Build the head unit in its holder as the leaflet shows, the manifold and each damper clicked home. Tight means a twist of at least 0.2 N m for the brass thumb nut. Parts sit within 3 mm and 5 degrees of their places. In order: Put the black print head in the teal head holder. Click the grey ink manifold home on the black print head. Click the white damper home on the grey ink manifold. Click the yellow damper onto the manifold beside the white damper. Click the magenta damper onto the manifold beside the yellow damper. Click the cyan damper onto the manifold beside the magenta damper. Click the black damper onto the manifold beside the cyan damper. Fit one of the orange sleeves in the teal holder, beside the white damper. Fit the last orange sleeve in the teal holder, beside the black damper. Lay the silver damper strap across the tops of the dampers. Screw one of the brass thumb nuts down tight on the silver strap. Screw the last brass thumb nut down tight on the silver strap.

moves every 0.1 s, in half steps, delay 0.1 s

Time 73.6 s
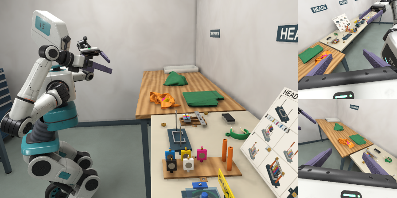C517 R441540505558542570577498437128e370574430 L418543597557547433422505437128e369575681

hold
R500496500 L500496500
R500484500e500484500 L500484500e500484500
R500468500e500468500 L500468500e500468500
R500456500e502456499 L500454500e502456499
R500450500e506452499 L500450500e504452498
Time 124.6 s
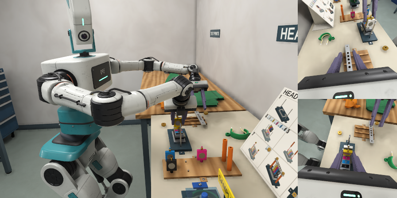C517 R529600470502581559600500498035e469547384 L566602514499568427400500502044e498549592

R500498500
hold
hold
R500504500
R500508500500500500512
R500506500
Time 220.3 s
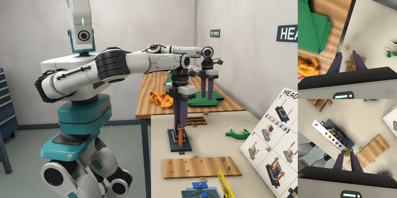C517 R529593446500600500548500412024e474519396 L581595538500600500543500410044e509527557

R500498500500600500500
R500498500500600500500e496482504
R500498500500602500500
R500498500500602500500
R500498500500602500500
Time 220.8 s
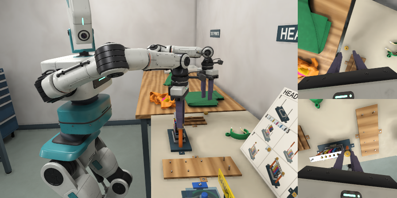C517 R529593446500600500455500411024e473516397 L581595538500600500543500410044e509527557

R500498500500604500500e495480507
R500500500500604500500
R500500500500598500500
R500500500500580500500
R500500500500560500500
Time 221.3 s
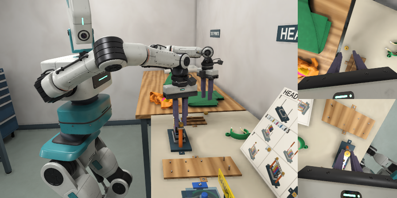C517 R529593446500600500401500486023e472511399 L581595538500600500543500410044e509527557

R500500500500534500500
hold
hold
R500500500500502500512 L500512500
L499526503
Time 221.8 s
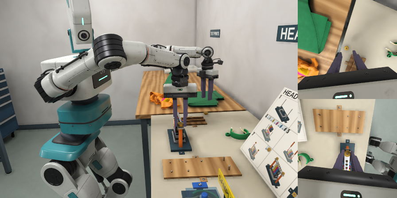C517 R529593446500600500401500512024e472510399 L581595538500600500543500410044e509527557

L498546505
L501558506
L500548504
R500500500500502500500 L501530502
L500514500
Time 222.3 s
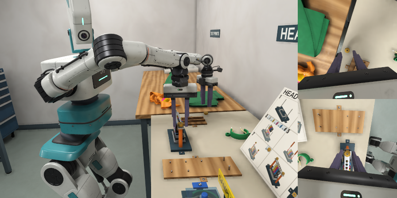C517 R529593446500600500401500513036e472510399 L581607539500600500543500410044e509532559

R500498500 L500506500
R500488500
R500476500
R500460500 L500500500
R500448500
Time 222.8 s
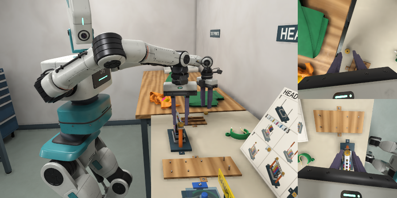C517 R529590446500600500401500514036e472509400 L581609540500600500543500410044e509533559

R500454500
R500470500
R500486500
R500496500
hold
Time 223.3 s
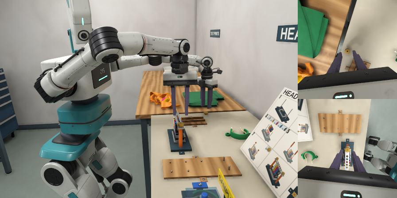C517 R529580446500600500401500514036e470505400 L581609540500600500543500410044e509533559

hold
L500514500
L500530500
L500540500
L500542500
L500534500
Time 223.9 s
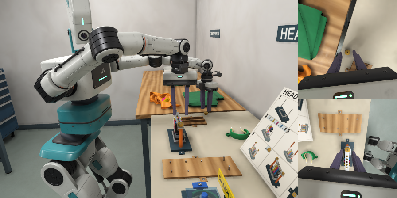C517 R529580446500600500401500514036e470505400 L581615540500600500543500410044e510536559

L500522500500500500460
L502510499500500500460
L500506500500500500460
hold
L501500502500500500473
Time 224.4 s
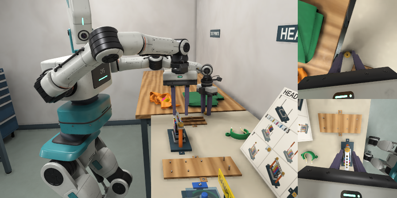C517 R529580446500600500401500514036e470505400 L581620539500600500543500410027e510539558

L500500500
hold
hold
hold
R495500489498500496500 L500496500
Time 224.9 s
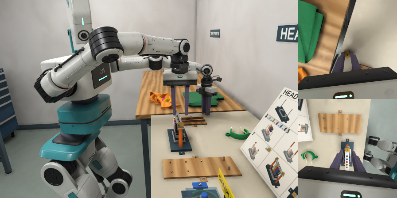C517 R529580446500600500401500514036e470505400 L581620539500600500543500410023e510539558

R489500474496500491500 L500490500
R480498452493500481500e454474456 L500480500
R472496431489500474500 L499472498
R465496421488500470500 L490466489
R463496418486500471500 L479464479
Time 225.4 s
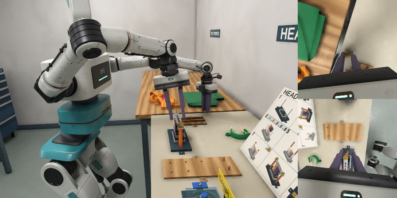C517 R524580434517598493402517513036e460500391 L581616539500600500543500410023e510537559

R463496418485500470500 L464464464
R463496418485500470500e416516430 L452464448
R461496417486500471500e419552422 L440462438e489458523
R463496416486500471500e417582418 L436460434
R464494419488500470500e412592430 L433460433
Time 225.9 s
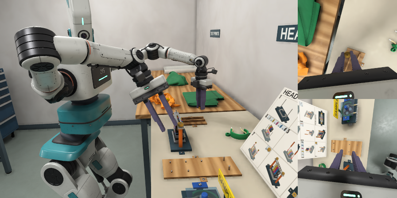C517 R513579408548586480414550508036e432510366 L567604524501600500543500410023e506522567

R467494425486502471500e414594444 L432462431
R472494436488502477500 L432462431
R479496448491500482500 L432462431
R486496467494500487500 L432462431
R491498482495502494500 L433462433
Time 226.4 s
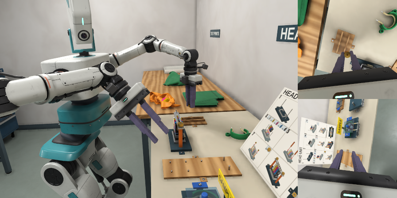C517 R506577393564572474426567503036e413528356 L550594507501600500543500410023e504514565

R496500491 L435462432
R498502496500500500500 L437462433
R500500500 L444470441
L454480452
L469494469
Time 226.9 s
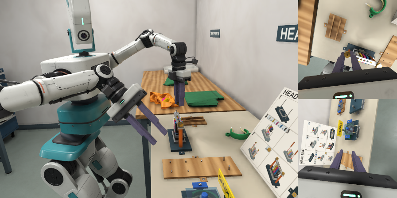C517 R505577392565571472427568503036e410531356 L533585489500600500543500410023e501506557

L482504482
L491512491
L498514496
L500510500
L501506502
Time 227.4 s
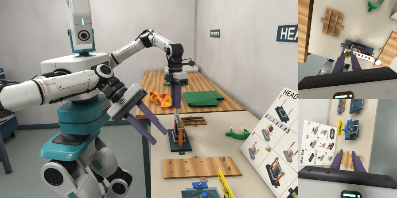C517 R505577392565571472427568503036e410531356 L529587485500600500543500410023e501505554

L501504502
hold
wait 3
L500500500
L500504500
L498508501
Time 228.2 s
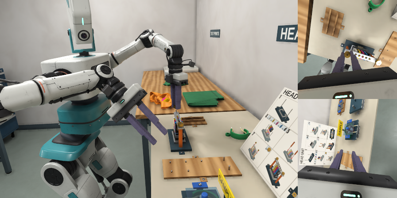C517 R505577392565571472427568503036e410531356 L529588485500600500543500410023e501506554

L498510501
L500514500
L502516499e500500496
L500516500
L500512500
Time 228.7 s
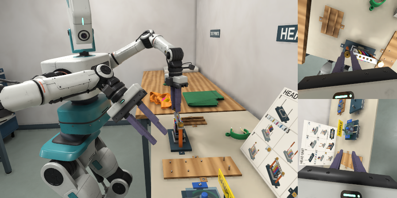C517 R505577392565571472427568503036e410531356 L529591485500600500543500410023e502507553

L500508500
hold
hold
L500504500500520500500
L500504500500546500500
L500504500500572500500
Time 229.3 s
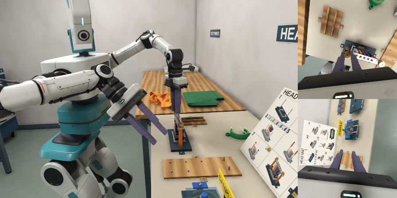C517 R505577392565571472427568503036e410531356 L529592485500600500538500407023e502507553

L500504500500590500500
L500504500500598500500
L500502500500602500500
L500502500500602500500
L500502500500600500500e504514504
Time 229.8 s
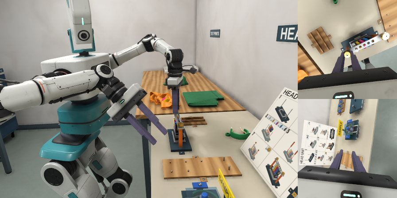C517 R505577392565571472427568503036e410531356 L529592486500600500457500410023e504512555

L500502500500600500500
L500502500500602500500
L500502500500602500500
L500502500500602500500
L500502500500600500500e504512503
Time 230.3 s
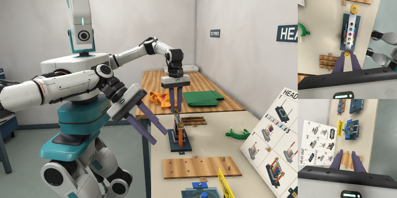C517 R505577392565571472427568503036e410531356 L529592486500600500401500483023e506517557

L499502498500600500500
L499502498500602500500
L499502498500602500500
L500502500500600500500
L500502500500600500500e503508501
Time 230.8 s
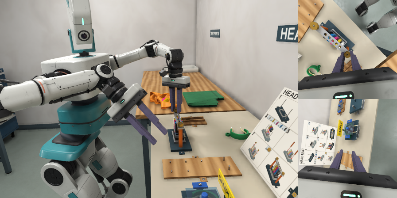C517 R505577392565571472427568503036e410531356 L529592486500600500430500571023e507521557

L500502500500600500500
L498502501500600500500
L498502501500600500500
L498502501500600500500
L498502501500600500500
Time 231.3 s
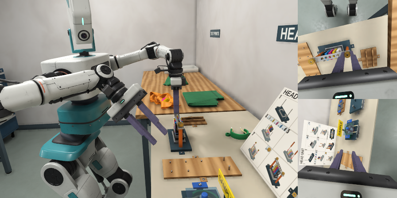C517 R505577392565571472427568503036e410531356 L529592485500600500518500598023e508524558

L498502501500596500511e501506502
L498502501500578500500
L498502501500556500500
L498502501500530500500
L500498500500506500500
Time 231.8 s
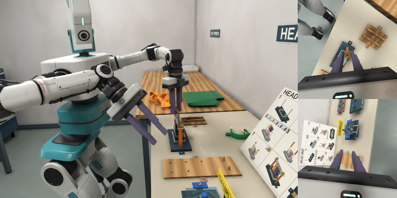C517 R505577392565571472427568503036e410531356 L529593485500600500583500556034e508526558

L500498500500478500500
L502500499500452500500
L500500500500426500500
L500498500500404500500
L500500500500396500500e497486499
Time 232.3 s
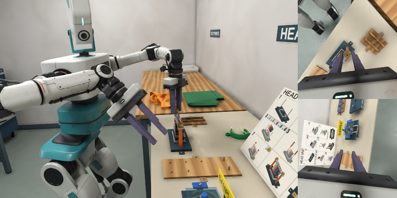C517 R505577392565571472427568503036e410531356 L529593485500600500562500578034e508526558

L500500500500394500500
L500500500500394500500
L500500500500394500500
L500500500500394500500e496484500
L500500500498394501500
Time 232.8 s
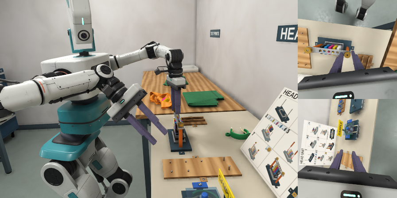C517 R505577392565571472427568503036e410531356 L529593485500600500466500594034e508523557

L500500500500394500500
L500500500500394500500
L500500500500394500500e495482498
L500500500500394500500
L500500500500394500500
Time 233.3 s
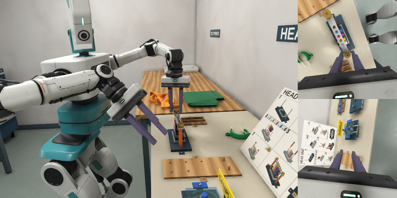C517 R505577392565571472427568503036e410531356 L529593486500600500402500520034e507519557

L500500500500394500500
L500500500500394500500
L500500500500394500500e493478495
L502498499499394498500
L500500500500394500500
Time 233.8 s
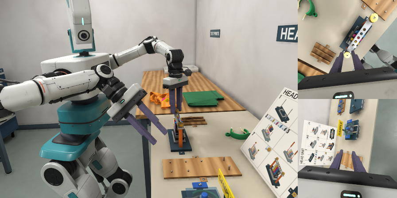C517 R505577392565571472427568503036e410531356 L529593486499600500432500427034e505514556

L498500501500394500500
L500500500500394500500
L499500498500396500500e488476490
L500500500500396500500
L500498500500394500500
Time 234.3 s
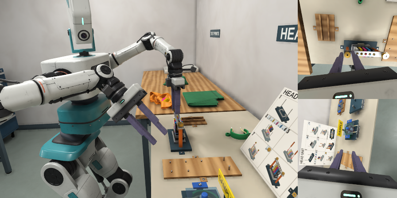C517 R505577392565571472427568503036e410531356 L529593485500600500526500404034e503509554

L500500500500394500500
L500502500500394500500
L500500500500398500466
L500500500500416500500
L500498500500440500500
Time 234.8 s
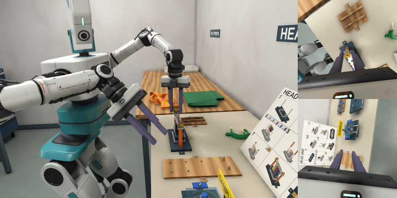C517 R505577392565571472427568503036e410531356 L529593485500600500596500471034e500503551

L500500500501468502500
hold
L500500500500500500500
hold
hold
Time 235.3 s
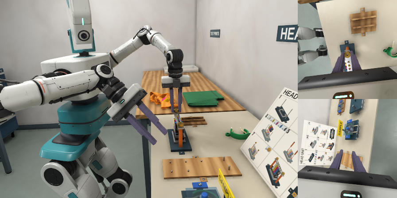C517 R505577392565571472427568503036e410531356 L529593485500600500600500499023e499501550

hold
L500500500500522500500e501500502
L500500500500550500500
L500500500500576500500
L500500500500594500500
L500500500500602500500
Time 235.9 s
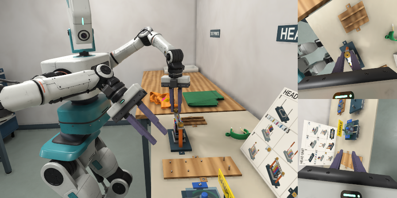C517 R505577392565571472427568503036e410531356 L529593485500600500590500456023e500503551

L500500500500604500500
L500500500500604500500
L500500500500606500500
L500500500500606500500e507516505
L500500500500604500500
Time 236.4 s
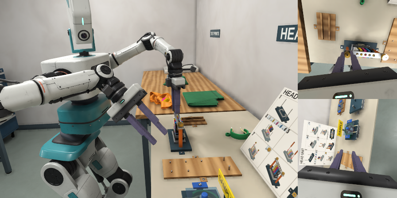C517 R505577392565571472427568503036e410531356 L529593485500600500511500401023e503510554

L500500500500604500500
L500500500500606500500
L500500500500606500500
L500500500500604500500
L500500500500604500500e504512503
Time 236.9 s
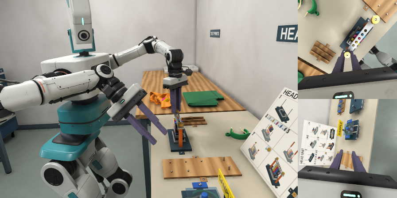C517 R505577392565571472427568503036e410531356 L529593486500600500422500438023e505515556

L500500500500606500500
L500500500500606500500
L500500500500604500500
L500500500500604500500
L500500500500604500500e503510501
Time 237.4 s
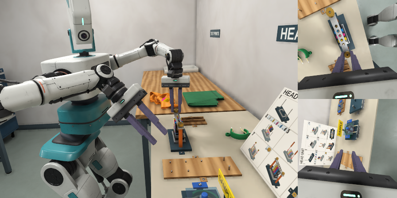C517 R505577392565571472427568503036e410531356 L529593486500600500406500533023e507519557

L500500500500606500500
L500500500500606500500
L500500500500604500500
L500500500500604500500
L500500500500606500500e501504502
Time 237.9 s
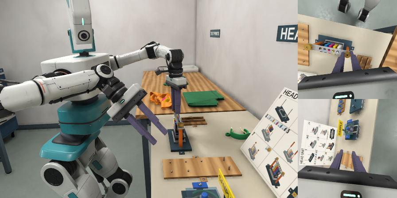C517 R505577392565571472427568503036e410531356 L529593485500600500478500598023e508523557

L500500500500606500500
L500500500500604500500
L500500500500600500511
L500500500500582500500
L500500500500560500500
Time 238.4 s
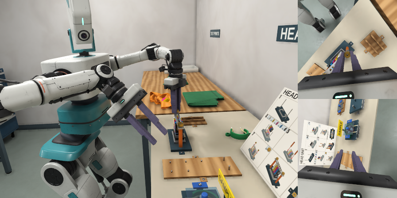C517 R505577392565571472427568503036e410531356 L529593485500600500568500573023e508526557

L500500500500532500500
L500500500500506500500
L500502500500478500500
L500502500500452500500
L498500501500426500500
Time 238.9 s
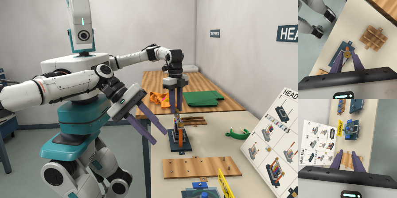C517 R505577392565571472427568503036e410531356 L529593486500600500574500567034e509527558

L498498501500404500500e496484502
L500500500500396500500
L502500499500394500500
L500500500500394500500
L500500500500394500500
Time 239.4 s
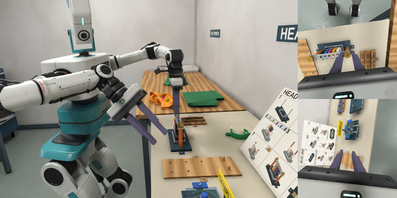C517 R505577392565571472427568503036e410531356 L529593486500600500490500599034e508524557

L500500500500394500500e496484500
L500500500500392500500
L500500500500392500500
L500500500499394498500
L499500498499394498500
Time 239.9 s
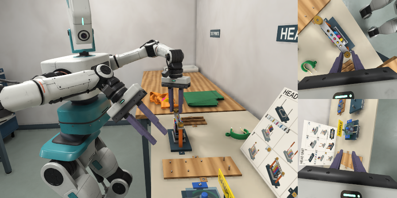C517 R505577392565571472427568503036e410531356 L529593486500600501410500543034e507521557

L500498500498394501500e495480498
L500500500498394501500
L500500500500394500500
L500500500500394500500
L500500500500394500500
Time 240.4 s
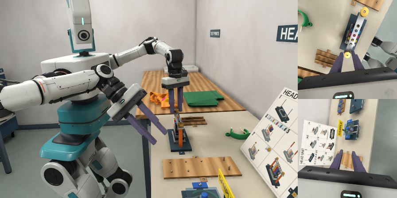C517 R505577392565571472427568503036e410531356 L529593486500600500416500445034e506516556

L500500500500394500500e492478493
L500500500500394500500
L500498500500394500500
L500500500500394500500
L500500500500394500500
